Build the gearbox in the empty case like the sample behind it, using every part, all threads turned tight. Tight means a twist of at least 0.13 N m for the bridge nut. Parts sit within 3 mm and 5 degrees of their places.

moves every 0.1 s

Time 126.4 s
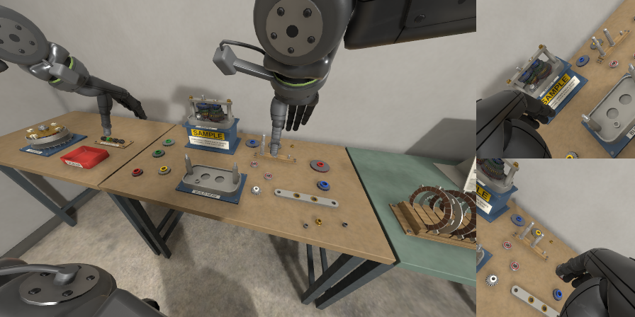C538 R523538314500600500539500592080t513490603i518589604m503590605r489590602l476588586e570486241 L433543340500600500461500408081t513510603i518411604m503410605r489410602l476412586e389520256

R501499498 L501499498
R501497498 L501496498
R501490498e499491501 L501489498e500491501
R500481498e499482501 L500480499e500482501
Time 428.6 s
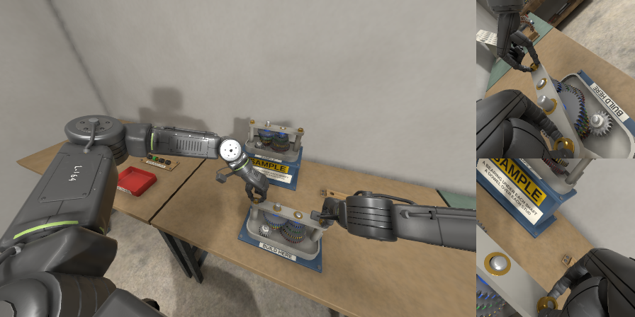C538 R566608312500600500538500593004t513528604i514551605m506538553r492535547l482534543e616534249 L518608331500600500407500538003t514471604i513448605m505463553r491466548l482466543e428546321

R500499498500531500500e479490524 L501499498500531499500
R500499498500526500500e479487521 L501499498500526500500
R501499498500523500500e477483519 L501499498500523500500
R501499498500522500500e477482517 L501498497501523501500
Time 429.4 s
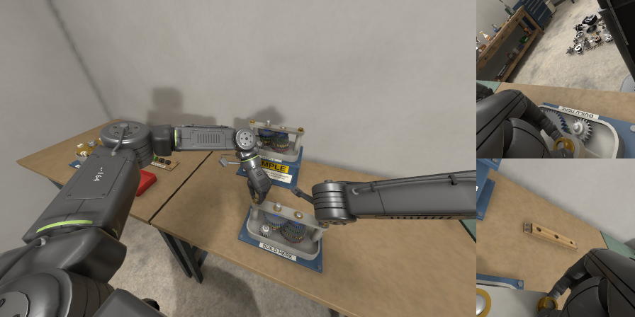C538 R566608311500600500584500555004t513528604i514551605m506538553r492535547l482534543e600523262 L518608331501600500446501584004t514471604i513448605m505462553r492465547l482465543e439551325

R500499498500514500500 L501498497500514500500
R500499498500509500500e488494506 L501498497501510501500e511497502
R501499498500507500500 L501499497501508501500
R501499498500507500500e491495504 L500498497500508501500e510495501
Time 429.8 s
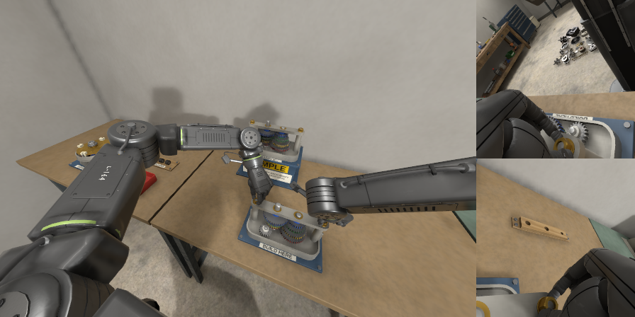C538 R566608311500600500590500544004t513528604i514551605m506538553r492535547l482534543e595520264 L518608331501600500457500590004t514471604i513448605m505462553r492465547l482465543e443551326

R501499498500508500500 L500498497500508501500
R501499498500511500500e487494505 L501499498500511501500e514493502
R501499498500516500500e482492507 L501499497501516501500e518490502
R501499498500516500500e481492507 L501498497501516500500e519488501
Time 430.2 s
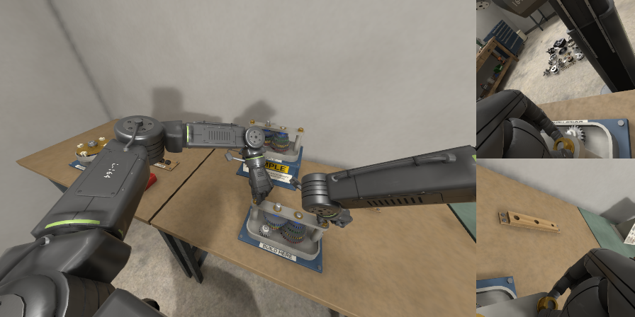C538 R566608311500600500596500529004t513528604i514551605m506538553r492535547l482534543e591518266 L518608331501600500471500596004t514471604i513448605m505462552r492465547l482465543e447548326

R501499498500512500500 L500498497501512500500e517488501
R501499498500508500500e490496503 L500498497500508501500t501470484r500499500
R501499498501506500500 L500499497500506501500e513490500
R500499498500505500500e493496502 L500499497500506501500
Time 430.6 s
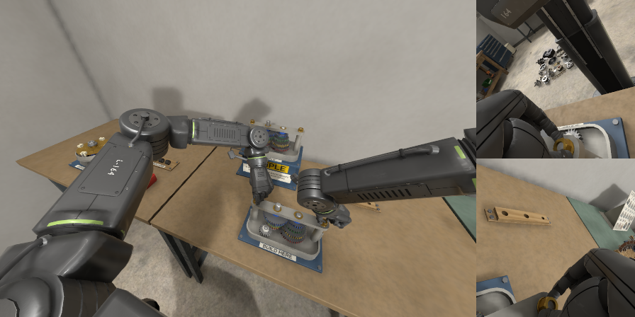C538 R566608311500600500598500519004t513528604i514551605m506538553r492535547l482534543e586516267 L518608331501600500481501598004t513472604i513448605m505462552r492464547l482465543e451545326

R501499498500505500500e493497502 L501498497501506501500e512489499
R501499498500504500500e494498502 L501498498
hold
hold
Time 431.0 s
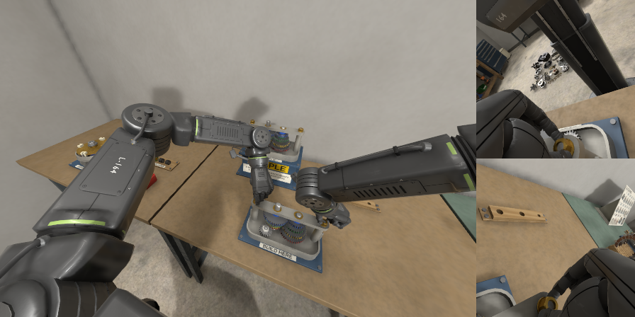C538 R566608311500600500599500515004t513528604i514551605m506538553r492535547l482534543e584515268 L518608331501600500485500599004t512472604i513448605m505462552r492464547l482465543e453542326

hold
hold
L500498498500501500500
R502498497
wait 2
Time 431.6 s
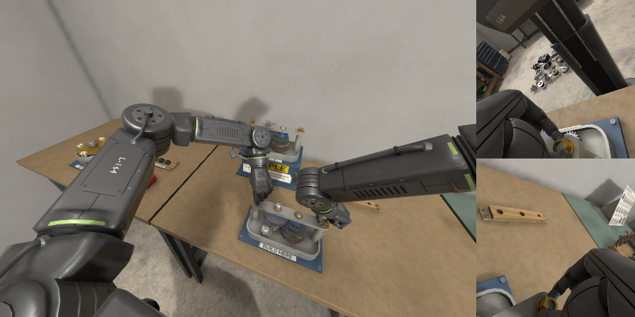C538 R567608311500600500599500515004t514528604i514551605m506538553r492535547l482534543e584515267 L518608331501600500486501599004t512471604i513448605m505462552r492464547l482465543e453542326

R502498497500499500500t504523490i504478490r500501500l500501500 L501499497501498501500t503477490i504522491
R501498497500496500500t501507498i501493498r500501500l500501500 L501499497501495501500t501493498i501507498
R501498498500487500500t499499500i500501500r500499500l500499500 L501499497500487500500t500501500i500499500e493497499
R501499498501477501500t498499500i500501500r500499500l500499500 L501499497500477500500i500499500
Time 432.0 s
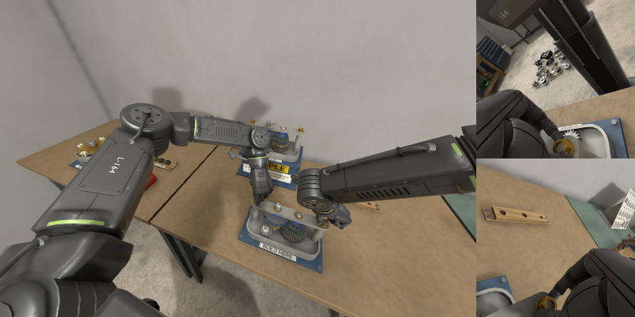C538 R567608311500600500598500521006t515526604i513552605m506538553r492536548l482535543e585514267 L518608331501600500480500598006t511473604i513448605m505462552r492464547l482465543e452541325

R501499498501461500500t498499500i500502500 L500499498500460500500t501501500i500498500
R501500498500446500500t499499500e539503476 L500500498500446500500t501501500i500497500e454507494
R500499498500437500500t499495499i500505500m500500502r500500501l501500501e562522466 L499499499500437500500t501505500i500495500m500500502r500500501l500500501
R499499498500434501500t498495499m500499505r500499503l501499503e575541457 L500499499500434500500t502506500i500495500m500501505l500501503
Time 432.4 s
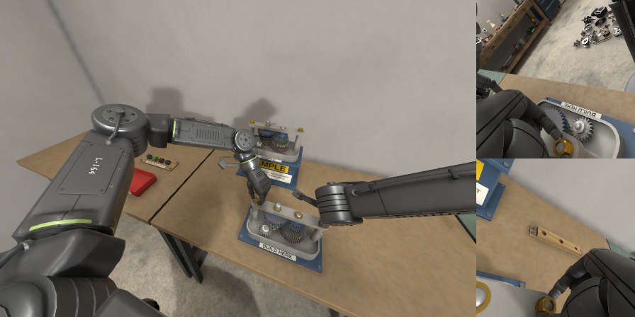C538 R567608311500600499570501572011t514523605i513555605m506538553r492535548l482534543e597516259 L518608331500600501428499570011t511476604i513444605m505462553r492464547l482465543e438541324

R501499498501436501500t499496500i500503500m500500505l500499502e572551452 L501498499500436499500t501504500r500502505l501503504e468481485
R503500498501439500500t499499500m499500505r500499505l500499505e559552452 L502499498500439499500t501501500m500500505r500501503l500501503
R503500498502448500500m499500505r500500504e540540460 L502499497500448498500m500500505r500502504
R502500499502459500500m500499503e524525472 L500498498499459498500m500501504r500502503l500500501e522447485
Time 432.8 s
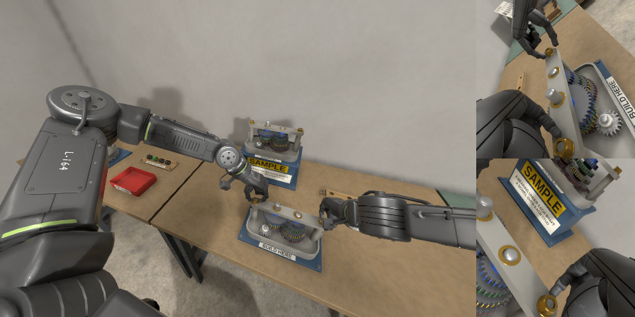C538 R566608311501600499502501600015t513520604i513558605m505537560r492534553l482533548e619532244 L518608331499600501400499501015t513480604i513441605m505463559r492466551l481466547e432528319

R500499500501467501500m500499503r500500502e513514482 L498498498499468499500i499499500m500500502r500501503l500500501e515469490
R500499500500470501500l500500501 L499499498499471500500i500501500m500500501r500500503l501501503e498501500
R499499500500470501500m500500501r500500501 L499500499500470500500i500501500m500500501r500499502
R499499500500466500500e501500498 L500499501501464499500
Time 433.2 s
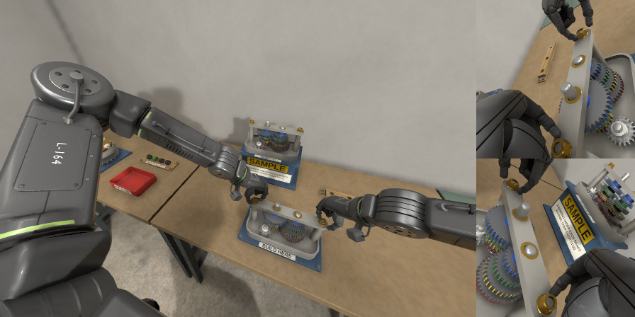C538 R567608311500600499462501593015t513520604i513558605m505536562r492534555l482533550e621534239 L518608330499600499407499463015t513480604i513441605m505463562r492467555l482467549e433523317

R499499500500460500500 L500498501501459499500
R500500500501454500500 L501498501501453499500
R500500499501446501500 L501499500500446499500
R500499498500439501500 L501499499500439499500e546503511
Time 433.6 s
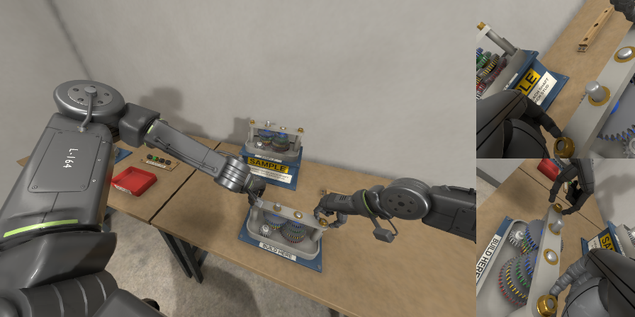C538 R567608312501600499420501560015t513520604i513558605m505536562r492534555l482533550e623541240 L518608331500600500441500419015t513480604i513441605m505463562r492466556l482467550e436530320

R499498498500434501500 L500500498500435500500e563485505
R498498499500436502500 L500500498501437500500e573470495
R498499499501452502500 L499499499501453501500e561468488
R498499498501471501500 L499498499501471501500e541476487
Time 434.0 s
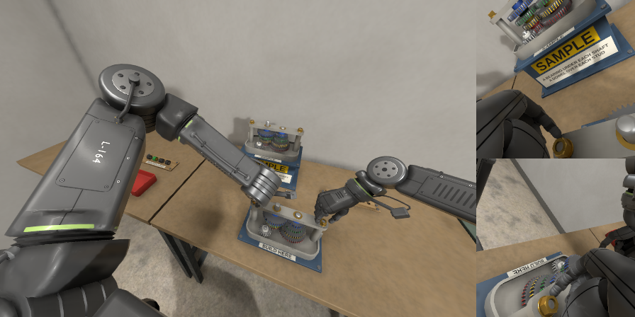C538 R567608312500600500401500489015t513520604i513559605m505536562r492534555l482533550e618550250 L518608331501600500511500401015t513480604i513441605m505463562r492466556l482467550e458522320

R498499498500487500500 L499498499500486501500
R498499498500495499500
hold
hold
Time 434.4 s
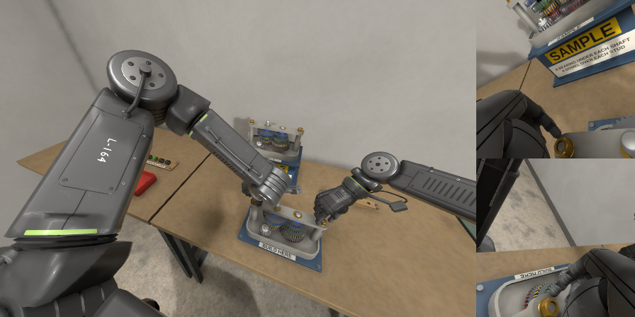C538 R566607311500600500403500477015t513520604i513559605m505536562r492534555l482533550e617550253 L518607331500600500523500403015t513480604i513441605m505463562r492466556l482467550e463519318

L499500499
hold
hold
R498499500
hold
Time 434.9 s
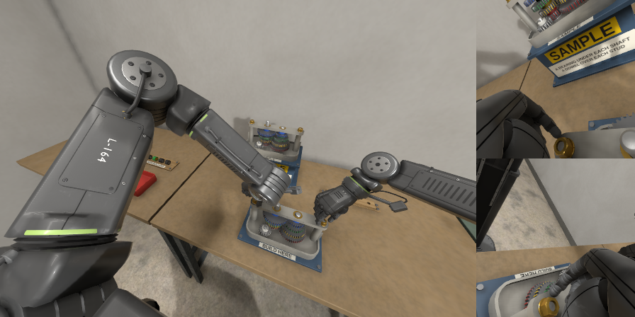C538 R566607312500600500403500477015t513520604i513559605m505536562r492534555l482533550e617550253 L518607331500600500523500403015t513480604i513441605m505463562r492466556l482467550e463519318

R498500500
hold
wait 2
Rt500502500i500497500 Lt500497500i500502500
R499499499t500504500i500495500 Lt500496500i500504500e503497498
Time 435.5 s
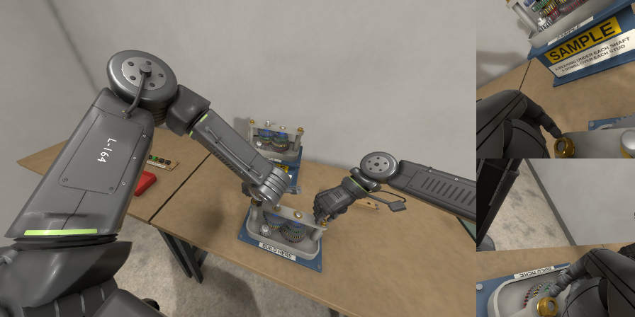C538 R566608312500600500403500477013t513521604i513557605m505536562r492534555l482533550e617550253 L518607331500600500523500403013t513478604i513442605m505463562r492466556l482467550e463519318

Ri500495500 Lt500496500
Rt500503501i500495500 Lt500496500i500504500e504495497
R499499499t500503501i500495500 Lt500497500i500504500
Rt500504500 Lt500497500i500504500
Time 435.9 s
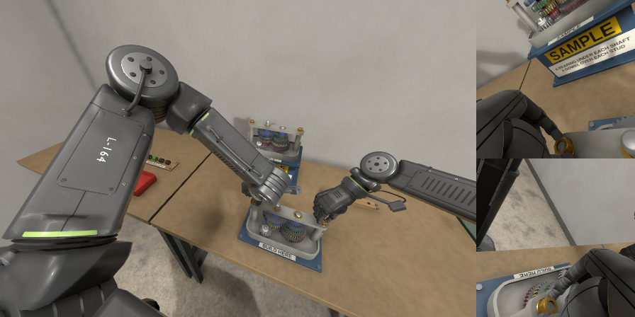C538 R566607312500600500403500477007t513525605i513553606m505536562r492534555l482533550e617550253 L518607331500600500523500403007t513474604i513446606m505463562r492466556l482467550e464517317

R499499499t500506500i500499500 Lt500497500i500499500
Rt500503499i501496499 Lt500496500i500499500
Rt501514496i502485495m500500498r500500499l501500499 Lt500494499i501508498
Rt502524490i504474489m500500497r500500497l501500498 Lt501484494i503520493m500500498r500500498l500500498
Rt503529486i506470484 Lt503475488i505528487m500500497
Rm500500497l501500498 Lt503473487i505528487r500500497
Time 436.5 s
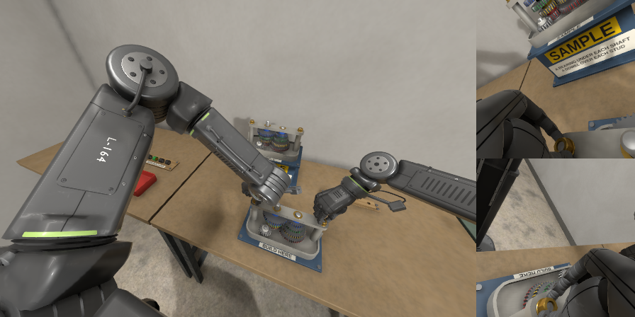C538 R566607312500600500403500477004t513527605i514551606m505536560r492534553l482533548e617550253 L518607331500600500523500403004t513472604i513448605m505463561r492466554l482467548e464517317

R499499499500502500500t503529486i505470484r500500498l500500498 L499499499500502500500t503473487i505528487m500500497l501500498
R499499499500508500500i506471485m500500497r500500498 L499499499500509500500r500500498
R499499499500516500500r500500498l500500498 L499499499500516500500m500500497r500500498l501499498
R499499499500520500500e508494486 L499499499501520500500i505528486r500500498l500500498
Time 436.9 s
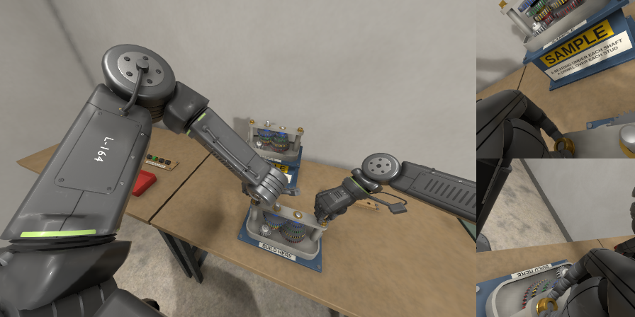C538 R566608312500600500401500486003t512527604i513550606m505537557r492534551l482533546e618550251 L518607331500600500513500401003t513471604i513448605m506463557r492466552l483467546e462517317

R499499499500522500500m500500497r500500498l500501498 L499499499500521499500
R499499499500522500500 L499499499500522499500m500500498r500500498l500500498e478504503
R499499499500522500500 L499499499500523500500e473512507
R499499499500522500500t506529486m500501498r500501499l500501499 L499499499500523500500e470517508
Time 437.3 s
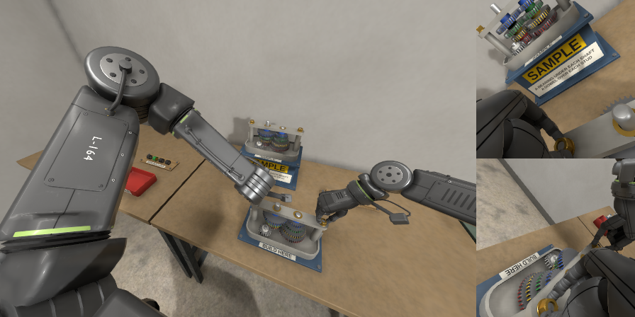C538 R566608312500600500401500514004t511527604i513550605m506537554r492534549l482534544e621548246 L518608331500600500486500401003t513471604i514448606m506463555r492467549l482467544e454518318

R499499499500522500500 L500499499500522500500t504473487i505528486m500500498r500499498l500499499e470519507
R499499500501522500500 L500499499500522499500e470520505
R500499499501522500500t506530486r499501499l500501499 L500499499500522499500e470520504
R500499499500522500500 L499499499500522500500e471520503
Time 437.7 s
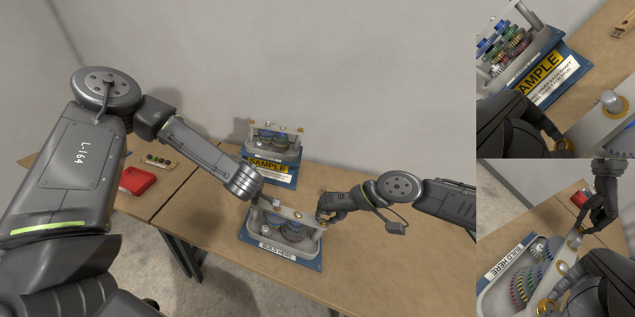C538 R566608312500600500409500540004t511527604i513550605m506538553r492535548l482535543e623545242 L518607331500600500459500409003t513471604i513448605m506463553r492466548l482466543e443525320

R500499499500522500500 L499499499500522500500e473519501
R500499499500522500500 L500499499500522500500m500499499r499499499l500499500e475519500
R500499499500523500500 L500499499500522499500e476519499
R500499499500523500500e498487497 L500499499500522499500e479516499
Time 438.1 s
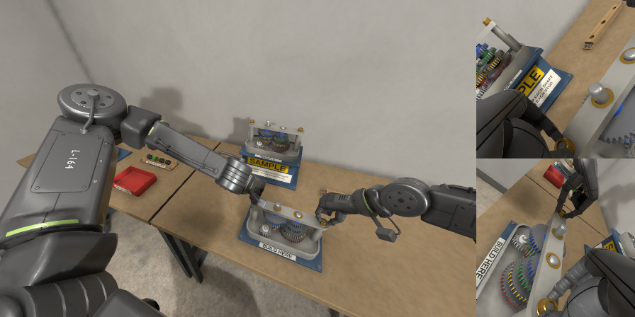C538 R566607312500600500423500564004t512527604i513550605m506538553r491535547l482535543e623539239 L518607331500600500436500423004t514471604i513448605m506462552r491465547l482465543e434532320

R500499498500522500500e500492496 L500499499500522500500
R500499498500522500500e501499497 L500499499500522500500e486509497
R500499498500522500500 L500499498500522500500
R500499499500523500500e501502500 L500499498500522500500e490507498
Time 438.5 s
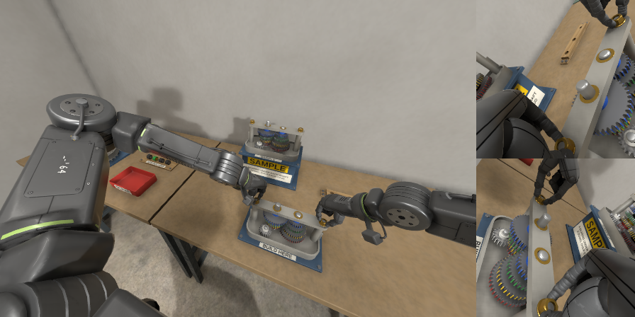C538 R566607312500600500444500583004t511527604i513550606m506538553r491535547l482535543e623537238 L518607331500600500417500444004t515471604i513448605m506462552r491465547l482465543e428535319

R500499498500523500500t507530486r500501499 L500499498500522500500e493506499
R500499498500523500500 L500499498500522500500t501473487r500499500e494506499
R500499498500522500500 L500499498500523500500
R500499498500522500500 L500499498501523500500
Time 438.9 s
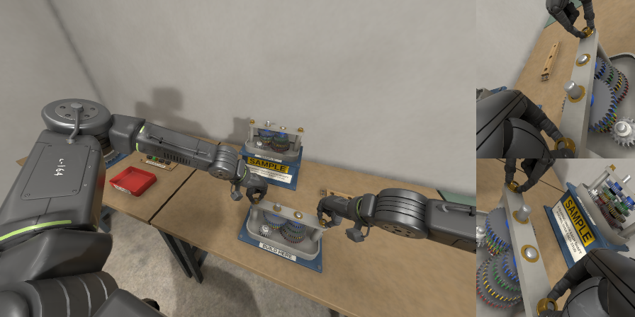C538 R566607312500600500469500595004t512527604i513550606m506538553r491536547l482535543e623538238 L518607331500600500405500469004t515471604i513448605m506462552r491464547l482465543e426537318

R500499498500522500500 L500499498501523500500
R500499498501523500500 L500499498501522500500
R500499498501523500500 L500499498500522500500t499474487
R500499498500522500500e493498514 L500499497500522500500
